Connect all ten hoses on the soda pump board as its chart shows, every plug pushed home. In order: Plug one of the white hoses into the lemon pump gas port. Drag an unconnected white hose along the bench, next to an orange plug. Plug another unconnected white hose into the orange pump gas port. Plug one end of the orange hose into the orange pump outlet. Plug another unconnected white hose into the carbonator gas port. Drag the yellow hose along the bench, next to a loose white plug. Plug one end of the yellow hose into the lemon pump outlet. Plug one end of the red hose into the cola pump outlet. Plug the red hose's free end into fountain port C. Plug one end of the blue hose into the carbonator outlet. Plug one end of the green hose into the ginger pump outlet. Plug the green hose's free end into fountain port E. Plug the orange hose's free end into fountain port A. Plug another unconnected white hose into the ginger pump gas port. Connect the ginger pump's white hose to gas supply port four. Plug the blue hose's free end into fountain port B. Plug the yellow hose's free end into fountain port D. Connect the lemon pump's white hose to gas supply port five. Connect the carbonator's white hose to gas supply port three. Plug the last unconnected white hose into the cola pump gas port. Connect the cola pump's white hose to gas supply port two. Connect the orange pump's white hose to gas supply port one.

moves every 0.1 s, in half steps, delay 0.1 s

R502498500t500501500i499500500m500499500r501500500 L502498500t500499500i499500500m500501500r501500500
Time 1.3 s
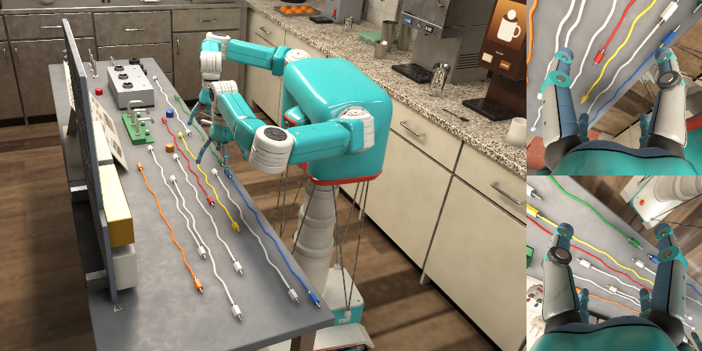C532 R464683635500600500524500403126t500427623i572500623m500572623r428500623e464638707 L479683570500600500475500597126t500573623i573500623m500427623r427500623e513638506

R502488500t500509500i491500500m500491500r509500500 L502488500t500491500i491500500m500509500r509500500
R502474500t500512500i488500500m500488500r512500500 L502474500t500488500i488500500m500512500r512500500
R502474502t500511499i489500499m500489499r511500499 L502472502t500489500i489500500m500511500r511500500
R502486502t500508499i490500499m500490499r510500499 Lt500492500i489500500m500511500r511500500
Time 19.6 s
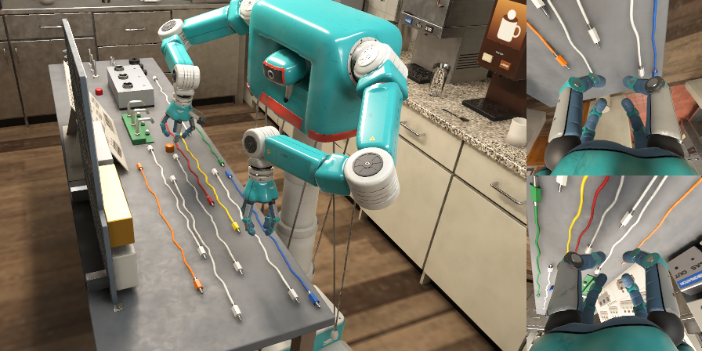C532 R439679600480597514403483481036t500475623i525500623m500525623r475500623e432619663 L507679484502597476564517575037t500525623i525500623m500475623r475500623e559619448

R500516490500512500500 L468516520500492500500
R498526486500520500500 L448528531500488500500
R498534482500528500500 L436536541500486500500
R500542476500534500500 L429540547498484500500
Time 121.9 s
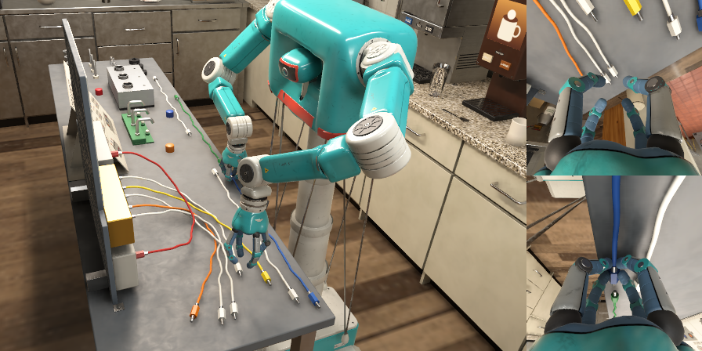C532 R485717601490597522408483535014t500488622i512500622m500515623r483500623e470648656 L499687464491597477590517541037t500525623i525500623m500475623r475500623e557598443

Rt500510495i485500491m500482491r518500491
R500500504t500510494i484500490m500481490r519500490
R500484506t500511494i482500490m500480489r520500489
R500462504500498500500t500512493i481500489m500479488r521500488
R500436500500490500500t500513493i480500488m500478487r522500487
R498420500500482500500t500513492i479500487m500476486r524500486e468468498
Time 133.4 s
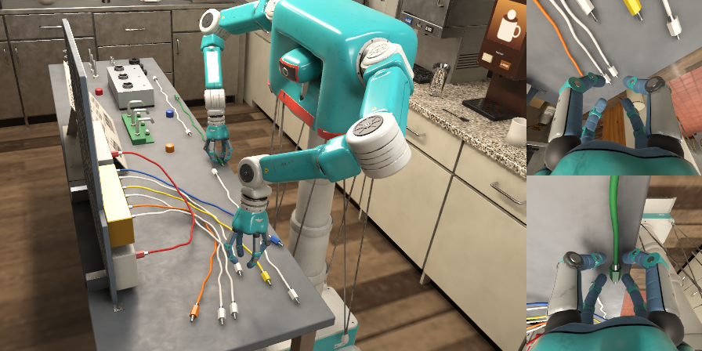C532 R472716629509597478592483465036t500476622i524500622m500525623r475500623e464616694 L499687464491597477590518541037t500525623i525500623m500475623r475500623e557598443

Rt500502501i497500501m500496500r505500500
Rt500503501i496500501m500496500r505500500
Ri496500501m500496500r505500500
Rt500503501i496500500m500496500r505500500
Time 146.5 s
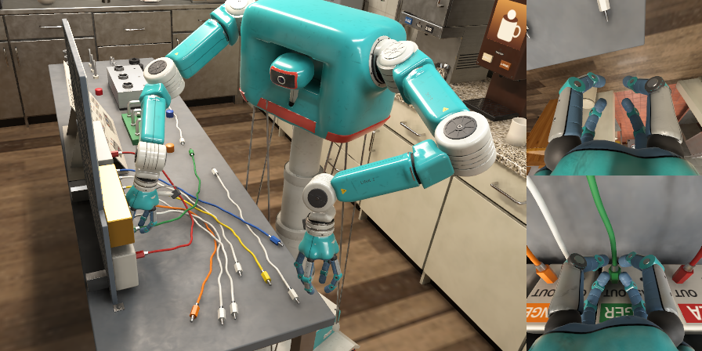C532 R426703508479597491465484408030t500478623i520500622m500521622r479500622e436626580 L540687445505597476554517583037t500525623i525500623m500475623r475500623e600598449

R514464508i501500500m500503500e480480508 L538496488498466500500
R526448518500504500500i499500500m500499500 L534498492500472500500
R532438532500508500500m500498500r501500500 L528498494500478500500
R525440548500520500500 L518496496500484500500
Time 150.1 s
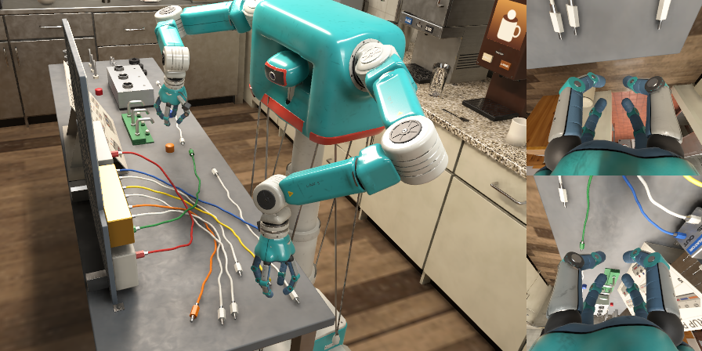C532 R437664600487597520403483519037t500475623i525500623m500525623r475500623e432607661 L512687443506597477549517585037t500525623i525500623m500475623r475500623e567597435

B499486433
B499483439
B499481447
B499479456
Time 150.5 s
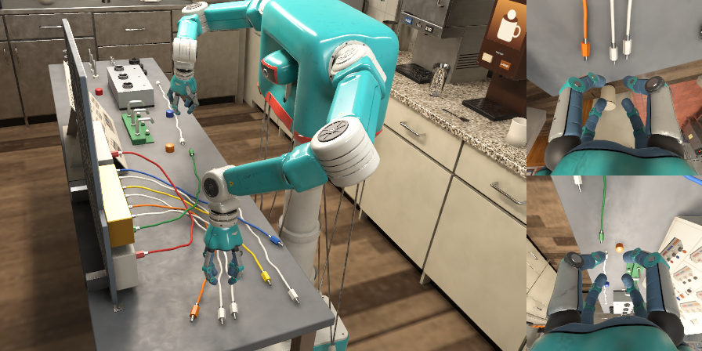C532 R443664620491597523409483538037t500475623i525500623m500525623r475500623e451607680 L485687450502597476566517573037t500525623i525500623m500475623r475500623e537597431

L504498500 B500478464
R502498498 B501476476
hold
hold
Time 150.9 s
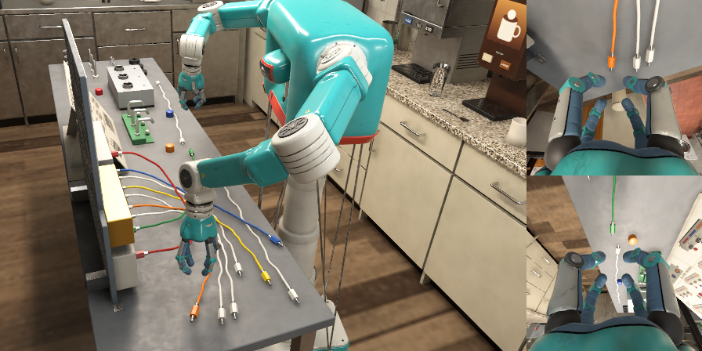C532 R448664629494597523413483547037t500475623i525500623m500525623r475500623e462607688 L473687456499597476573517566037t500525623i525500623m500475623r475500623e523597432

hold
L504496500
hold
hold
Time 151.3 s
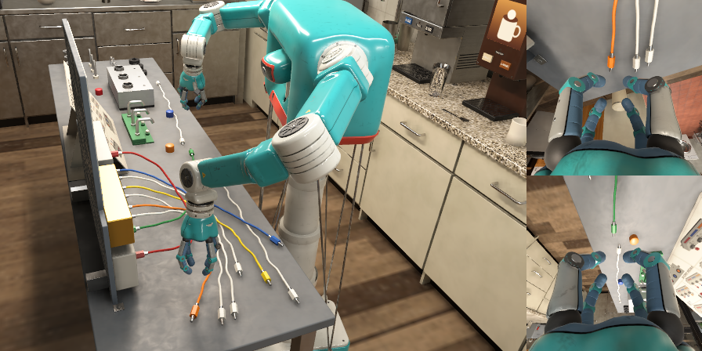C532 R449664629494597523414483547037t500475623i525500623m500525623r475500623e463607688 L473687456499597476573517566037t500525623i525500623m500475623r475500623e523596432

hold
hold
L502498500
hold
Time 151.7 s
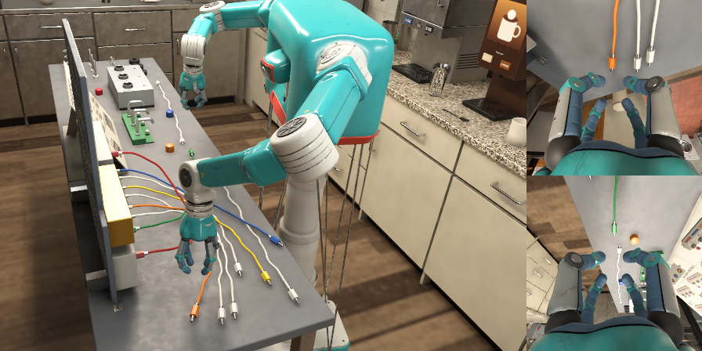C532 R449664629494597523414483548037t500475623i525500623m500525623r475500623e464607688 L473687456499597476573517566037t500525623i525500623m500475623r475500623e522596432

R500502500 L500502500 B500500500
R500518504 L502516498
R506538512 L502530500
R496564508 L502550492
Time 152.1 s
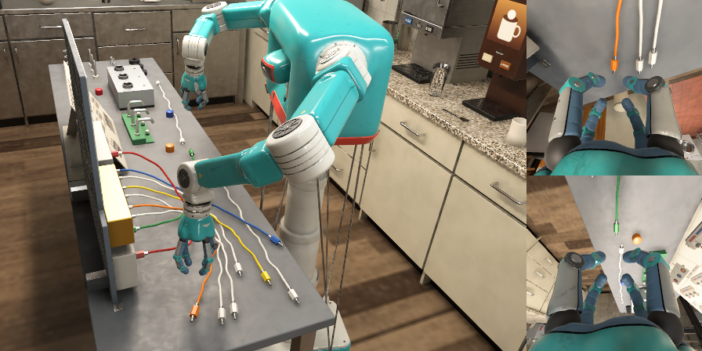C532 R451666631494597524414483549037t500475623i525500623m500525623r475500623e466607689 L472689457499597476574517565037t500525623i525500623m500475623r475500623e521597433

R488582506 L500558490
R492592512 L502548492
R502592518498502502500 L504528498
R502584520498504502500 L500512502
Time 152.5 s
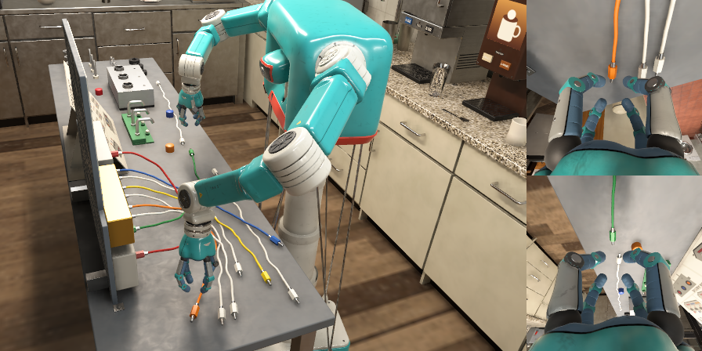C532 R447683632495597524414483548037t500475623i525500623m500525623r475500623e467616688 L472700454499597476573517566037t500525623i525500623m500475623r475500623e521604434

R498574518 L496502502
R496554512500502500500e508518496
R500534506
R502514502
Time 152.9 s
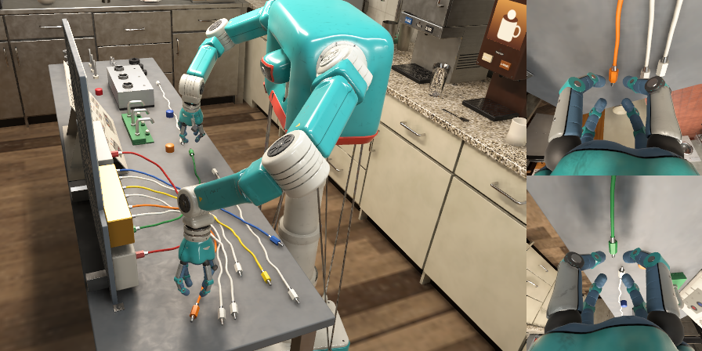C532 R447700635495597523415483550037t500475623i525500623m500525623r475500623e470623688 L472702454499597476573517566037t500525623i525500623m500475623r475500623e520606435

hold
L500498500
hold
R500500502
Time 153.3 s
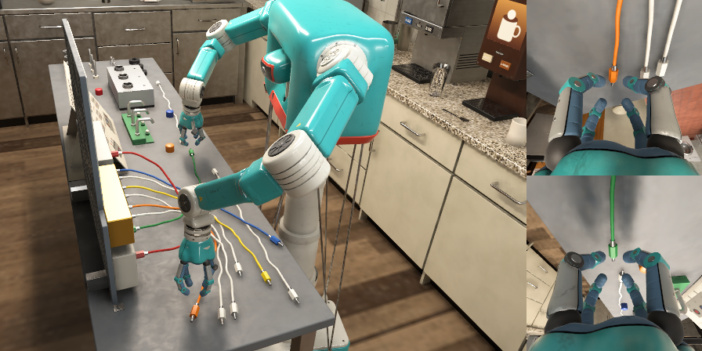C532 R447702635494597523415483550037t500475623i525500623m500525623r475500623e471623687 L472702454499597476573517566037t500525623i525500623m500475623r475500623e520606435

R502512502
R504528502500498500500
R504542500500496500500
R504548500
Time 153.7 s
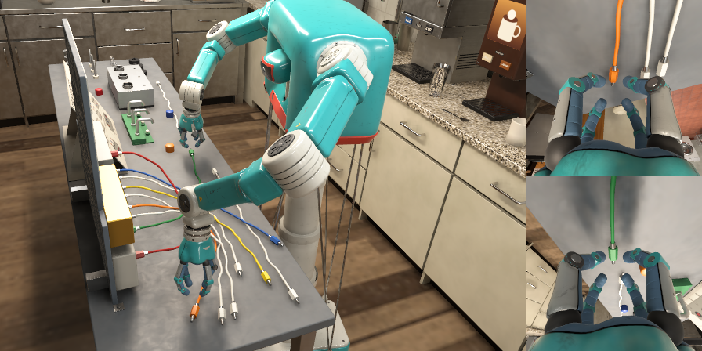C532 R447705636494597523415483549037t500475623i525500623m500525623r475500623e471625687 L472702454499597476573517566037t500525623i525500623m500475623r475500623e520606435

R504540502
R502530500
R502524500
R502518500
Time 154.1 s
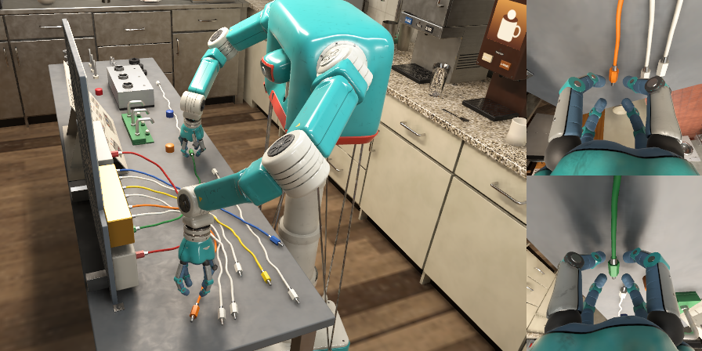C532 R447714636494597523414483549037t500475623i525500623m500525623r475500623e473630684 L472702454499597476573517566037t500525623i525500623m500475623r475500623e520606435

R500510500
Rt500504501i496500501m500495500r505500500
Rt500503501i497500501
R500506504t500503501i497500501m500495500r505500500
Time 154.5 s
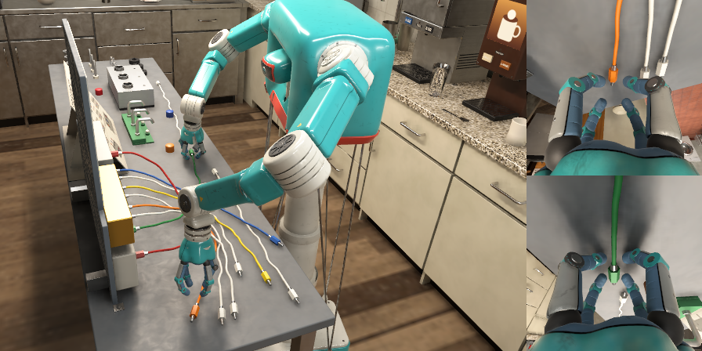C532 R447716635494597523414484548033t500478622i523500622m500525623r476500623e473631683 L472702454499597476573517566037t500525623i525500623m500475623r475500623e520606435

Rt500504501i496500501m500495500r505500500
Rm500495500r505500500
Rt500504501i496500501m500495500r505500500
Rt500504501i496500501m500494500r501500500
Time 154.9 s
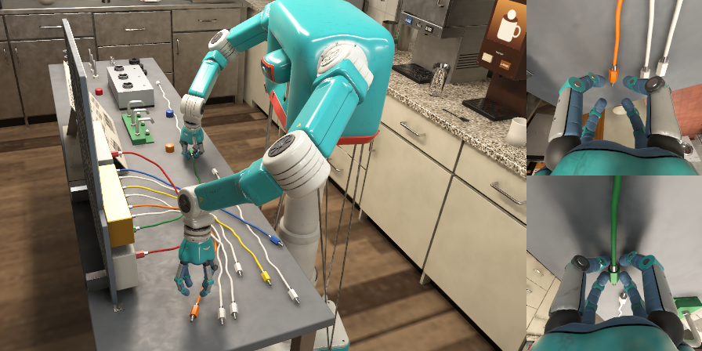C532 R447716635494597523414484549021t500484623i518500623m500519623r481500623e473631683 L472702454499597476573517566037t500525623i525500623m500475623r475500623e520606435

Ri496500500m500500499
Rt500498500i495500500m500500499
Ri497500500
Rt500511494i485500491m500481491r517500491
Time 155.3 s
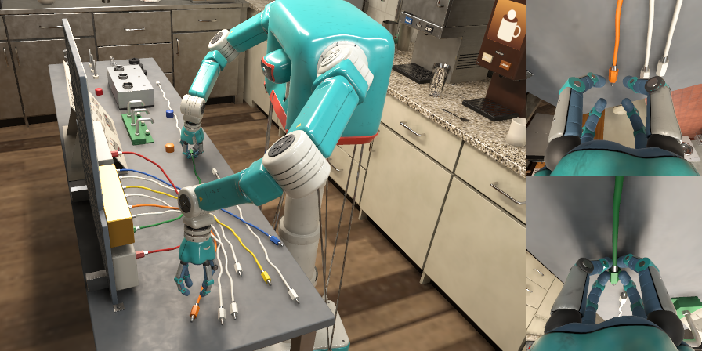C532 R447716635494597523414483548018t500487623i514500623m500518624r482500624e473631683 L472702454499597476573517566037t500525623i525500623m500475623r475500623e520606435

Rt500521487i473500480m500468480r530500480
Rt500527482i466500471m500463471r537500471
hold
hold
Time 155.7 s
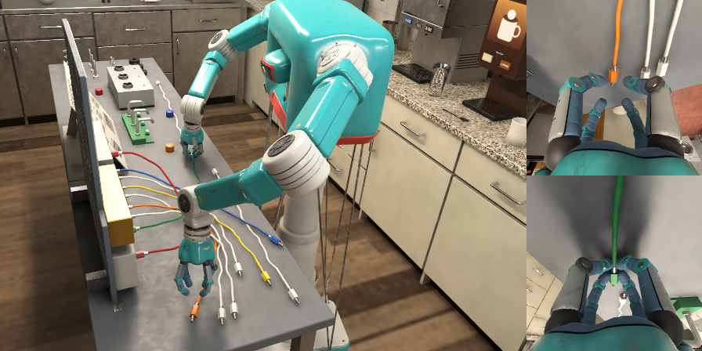C532 R447717635494597523414483548013t500489622i511500622m500515623r484500623e473631683 L472702454499597476573517566037t500525623i525500623m500475623r475500623e520606435

R500484504500498500500
R500464504500496500500
R500440500500490500500t500522485i470500476m500466475r533500475e486464518
R502426500500482500500t500517489i476500483m500472482r527500482
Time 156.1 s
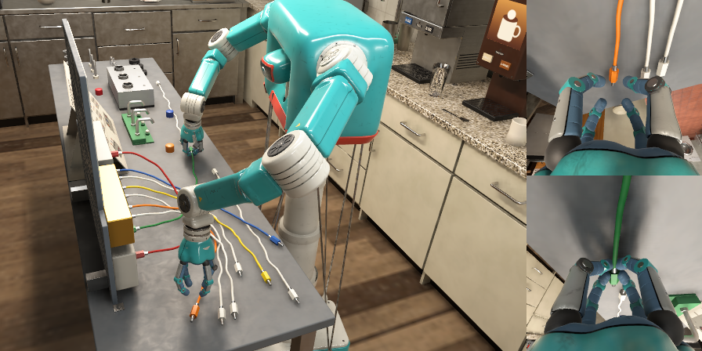C532 R447713636494597523413483547012t500490622i511500622m500515623r484500623e473630685 L472702454499597476573517566037t500525623i525500623m500475623r475500623e520606435

R500428498500472500500
R496436492500466500500
R490444484500464500500
R482452476500464500500
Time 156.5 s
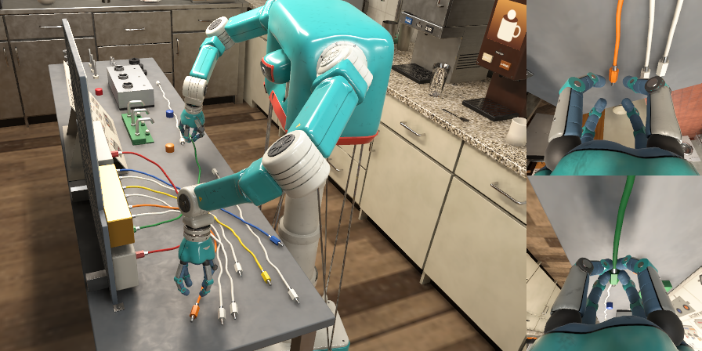C532 R447699635489597521406483529012t500489622i511500622m500515623r484500623e470620689 L472702454499597476573517566037t500525623i525500623m500475623r475500623e520606435

R478458468500464500500
R476462464500464500500
R474464460500464500500
R471464458500464500500
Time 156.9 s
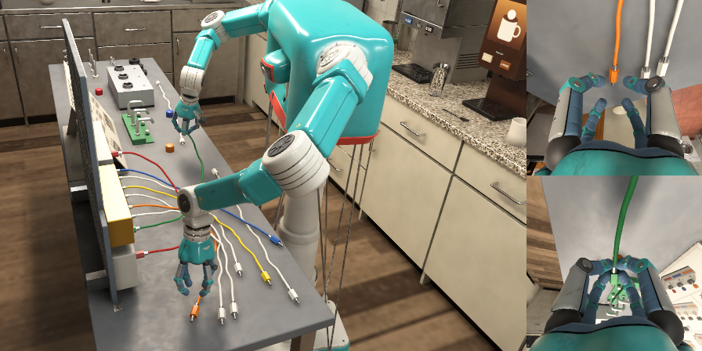C532 R442690629484597518401483503012t500489622i511500622m500515623r484500623e465615686 L472702454499597476573517566037t500525623i525500623m500475623r475500623e520606435

R469464458500464500500e474474474
R469464458500464502500
R469466458500464502500
R469466456500464500500
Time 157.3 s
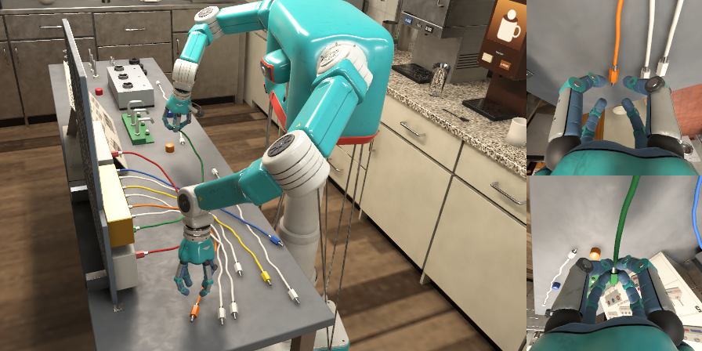C532 R435682619479597513404483476012t500489622i511500622m500515623r484500623e460610681 L472702454499597476573517566037t500525623i525500623m500475623r475500623e520606435

R467466456500464500500
R467466456498464500500
R469466456498462500500
R469466458500464500500
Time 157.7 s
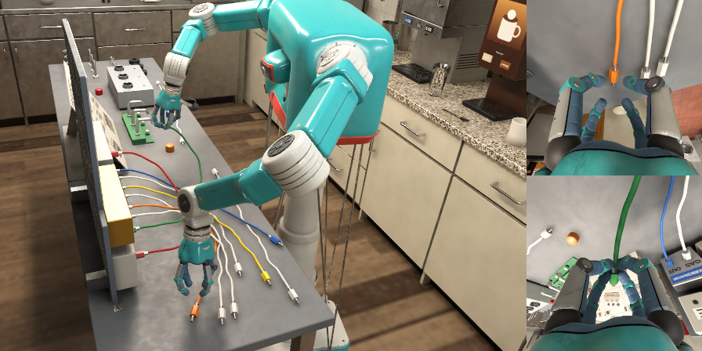C532 R427676610477597506414483451013t500489622i511500622m500515623r484500623e456606675 L472702454499597476573517566037t500525623i525500623m500475623r475500623e520606435

R469468456500464500500
R467470456500464500500
R467472456500464502500
R467474454500464502500
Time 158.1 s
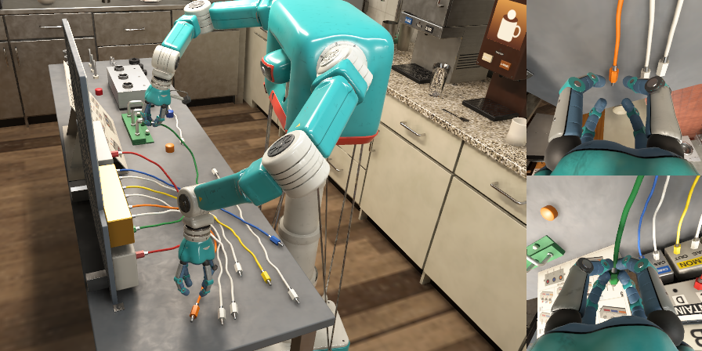C532 R419669599476597499433483427013t500489622i511500622m500515623r484500623e451602666 L472702454499597476573517566037t500525623i525500623m500475623r475500623e520606435

R467476452500462500500
R463480452500464500500
R461494456500468500500
R461510458498472500500
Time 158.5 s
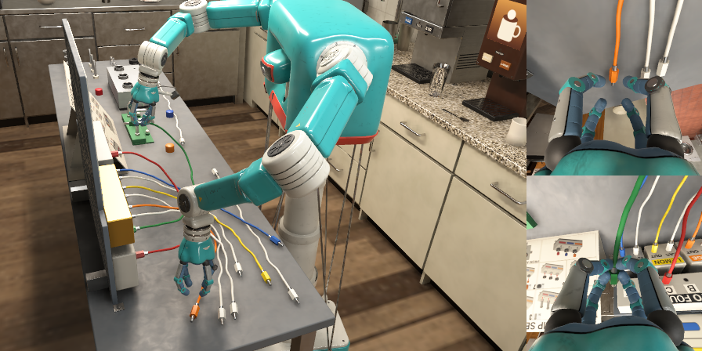C532 R412665590477597494453483413013t500489622i511500622m500515623r484500623e449600660 L472702454499597476573517566037t500525623i525500623m500475623r475500623e520606435

R468528470498482502500
R476538482500492502500
R484536490e500516472
R488528494
